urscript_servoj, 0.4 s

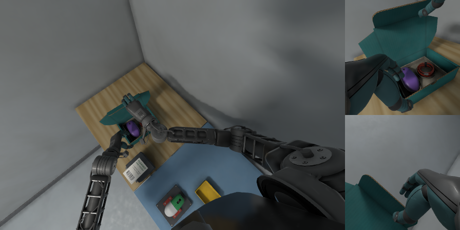R joints 15 20 -55 102 -65 -45 78, 563 -4 264, 83 6 -56, 54 22 81, 45, tips 15 17 124, 21 77 126, 4 77 126, -13 78 121. L joints 1 31 -33 110 20 -49 44, 454 101 112, -2 -38 -92, -100 7 -1, 57, tips 15 -11 124, 21 -83 125, 4 -83 126, -14 -83 122. Torso joints 516. Base. Camera 207 -30 854, 31 -19 -93, -53 -85 0
servoj([0.2667, 0.3515, -0.9559, 1.7846, -1.1355, -0.7895, 1.3561]) # right
rq_move(135) # right
set_thumb([0.015, 0.017, 0.124]) # right
set_index([0.021, 0.077, 0.126]) # right
set_middle([0.004, 0.077, 0.126]) # right
set_ring([-0.013, 0.078, 0.121]) # right
servoj([0.0158, 0.5491, -0.5843, 1.9132, 0.3434, -0.8611, 0.7683]) # left
rq_move(103) # left
set_thumb([0.015, -0.011, 0.124]) # left
set_index([0.021, -0.083, 0.125]) # left
set_middle([0.004, -0.083, 0.126]) # left
set_ring([-0.014, -0.083, 0.122]) # left
set_torso([0.516])
set_base([0.000, 0.000, 0.0000])

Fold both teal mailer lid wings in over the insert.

servoj([0.2583, 0.2609, -0.8843, 1.8874, -0.8306, -0.9904, 1.1048]) # right
rq_move(107) # right
set_thumb([0.015, 0.011, 0.124]) # right
set_index([0.021, 0.082, 0.126]) # right
set_middle([0.004, 0.082, 0.125]) # right
set_ring([-0.013, 0.083, 0.121]) # right
servoj([-0.0034, 0.5273, -0.4332, 1.9599, 0.3285, -0.9232, 0.9352]) # left
rq_move(107) # left
set_middle([0.004, -0.082, 0.126]) # left
set_ring([-0.013, -0.082, 0.122]) # left
set_base([0.000, 0.000, -0.0001])
